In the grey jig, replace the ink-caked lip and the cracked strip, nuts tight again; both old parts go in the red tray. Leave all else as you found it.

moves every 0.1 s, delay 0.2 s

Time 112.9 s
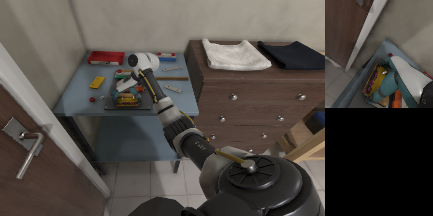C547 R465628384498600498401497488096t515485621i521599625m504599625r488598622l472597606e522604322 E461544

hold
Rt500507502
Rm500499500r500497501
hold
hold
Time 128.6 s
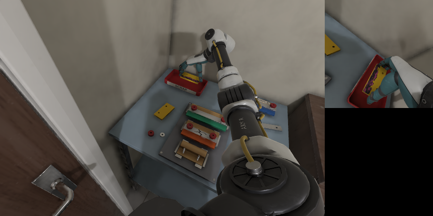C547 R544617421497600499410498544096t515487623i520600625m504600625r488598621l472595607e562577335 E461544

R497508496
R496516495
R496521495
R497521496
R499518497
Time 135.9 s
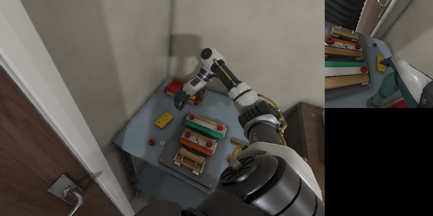C545 R539628387499600497411498454096t515481619i521609623m504612622r488613618l471611597e577584326 E461544

hold
hold
hold
B499500505
B496499518
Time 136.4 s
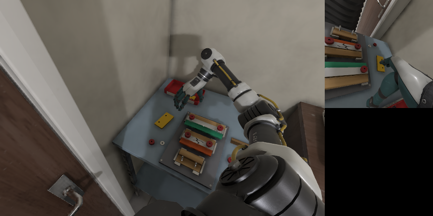C545 R539628387499600497411498454096t515481619i521609623m504612622r488613618l471611597e577584325 E461544

B492497536
B488496550
B486496558
B487496557
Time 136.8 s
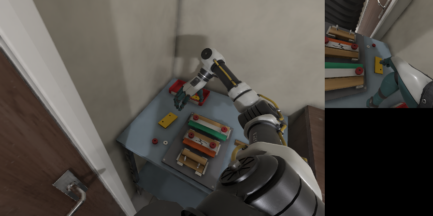C545 R539628387499600497411498454096t515481619i521609623m504612622r488613618l471611597e577584325 E461544

B489497550
B492498534
R499499499 B496499515
hold
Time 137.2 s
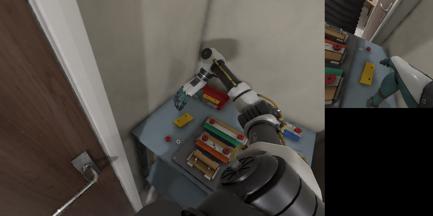C545 R539628387499600497411498454096t515481619i521609623m504612622r488613618l471611597e577584326 E461544

hold
hold
hold
hold
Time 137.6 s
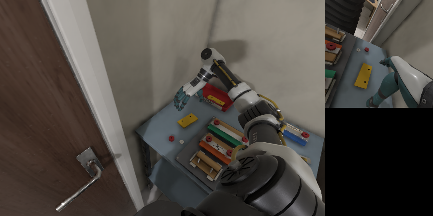C545 R539628387499600497411498454096t515481619i521609623m504612622r488613618l471611597e577584325 E461544

R500501493500496500500
R499505487500492500500
R499510482500488500500
R499513480500486500500
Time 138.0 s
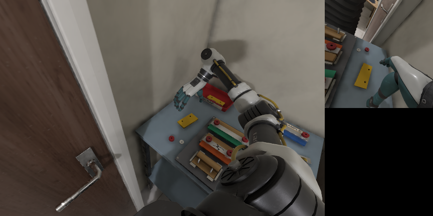C545 R539628386499600497412498452096t515481619i521609623m504612622r488613618l471611597e577584325 E461544

R499512483500488500500
R499508489500492500500
R499503494
hold
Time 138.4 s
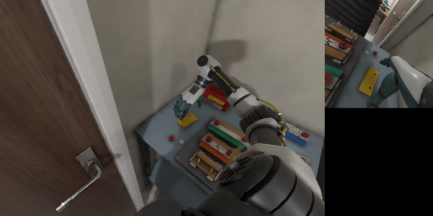C545 R538634379500600497422498437096t515481619i521609623m504612622r488613618l471611597e578587323 E461544

hold
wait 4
R500499499
hold
hold
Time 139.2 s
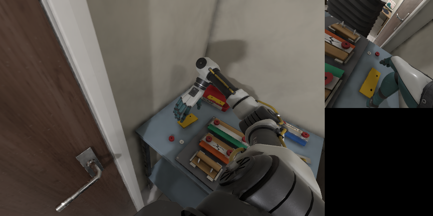C545 R538635378500600497424498435096t515481619i521609623m504612622r488613618l471611597e578587323 E461544

R499498499
hold
R500499499
R499503499
R498508498500499500500
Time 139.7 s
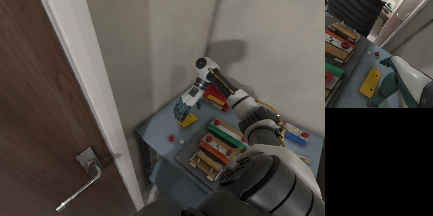C545 R538635378500600497424498435096t515481619i521610623m504612622r488613618l471611597e578588323 E461544

R497515498
R497519498500499500500i500503498
R497517498
R498513498t500504502i500492502m500494503r500493503l501494505
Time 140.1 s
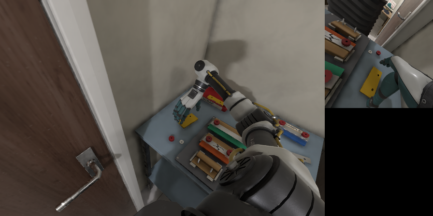C545 R538640378500600496425497434096t515481619i521610623m504612622r488613618l471611597e576590323 E461544

R499508498t500511505i501485503m500488504r500487503l501489507
R500504499m500488503r500488502
R500501499t500506502i500497500m500490501l500490505
Rt500497498i500505499m500495500r500494500
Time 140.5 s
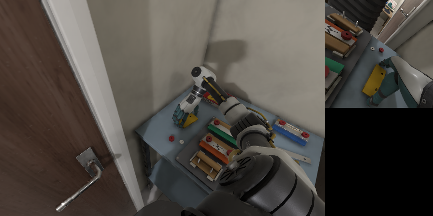C545 R537646378500600496425497434096t515485622i521600626m504606624r488606621l472605602e573594322 E461544

Rm500495500
Ri500503500m500494501
Rt500501500i500497501m500499501
Rt500506502i500494502m500498501r500498500
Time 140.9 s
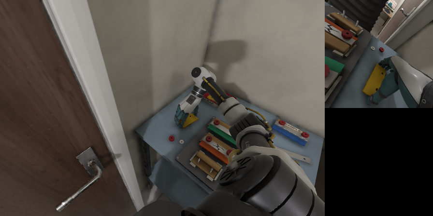C545 R537647378499600496425497434096t515484621i521603625m504600625r488597621l473592608e572594322 E461544

Ri500495501
hold
Ri500497500m500497500
R500499499t499502500r500497501
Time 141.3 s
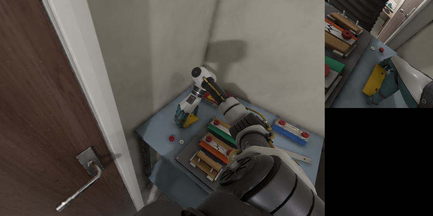C545 R537647378499600496425497434096t515487622i521600626m504600625r488596621l473592608e572594322 E461544

R500498499
hold
Rt499502501r500498500
R499497498
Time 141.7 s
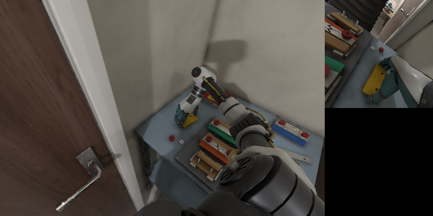C545 R537646378499600496425497434096t515487622i521600625m504599625r488596622l473592608e572594322 E461544

hold
R499496499t500504501
R500494499
R500491498i500497501
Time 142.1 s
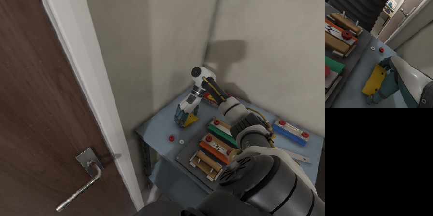C545 R537646378500600497425498434096t515486622i521599626m504598625r488596621l473592608e573594322 E461544

R500487498
R500485499
R499486499
R499490498
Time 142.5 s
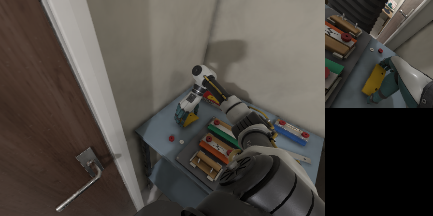C545 R537643378500600496425498434096t516487622i521600626m504598625r488596621l473592608e574592322 E461544

R500493499
hold
Rt498502500m500498500
hold
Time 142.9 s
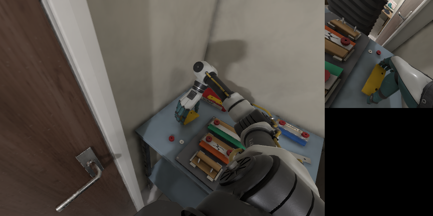C545 R537639378500600497425498434096t516487622i521599626m504598625r488596621l473592608e575591323 E461544

hold
R499493498
R499486498
R500479498
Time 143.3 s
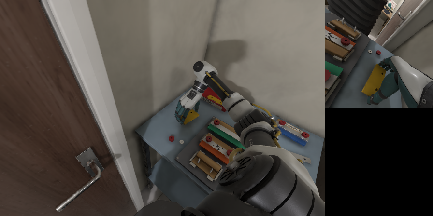C545 R537639378500600496425497434096t514486622i521599626m504598625r488596621l473592608e575591323 E461544

R501475498t500503501l500502499
R500477499
R500483499
R499490498
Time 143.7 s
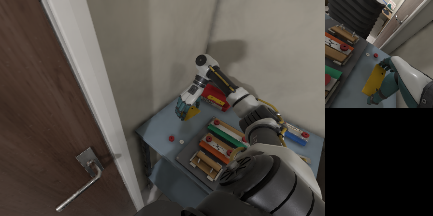C545 R537631378500600497425498434096t515486622i521599626m504598625r488596621l473592608e578587323 E461544

hold
R500498499
hold
hold
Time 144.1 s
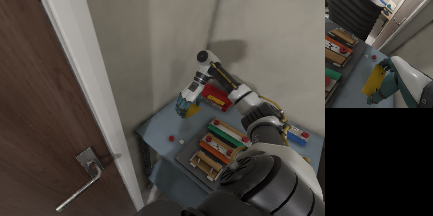C545 R537628378500600497425497434096t515487622i521599626m504598625r488596621l473591608e579584324 E461544

hold
B499501497
B497506488
B495512476
B492519462
